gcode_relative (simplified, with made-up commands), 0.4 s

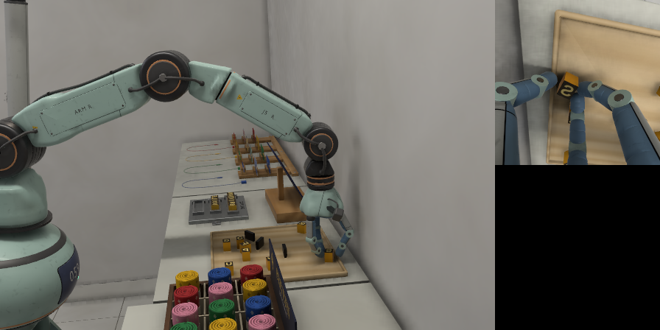R 633 -62 831, 0 0 -100, -94 35 0, 19, tips 0 -36 147, 8 4 147, -8 4 147. Base. Camera 404 -1138 1326, 6 96 -25, 99 -8 -6

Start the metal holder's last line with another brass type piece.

G91 G1 X0.0 Y0.0 Z0.0 A0.0 B0.0 C0.0 S10.1
M100 (thumb) 0.0 13.7 0.0
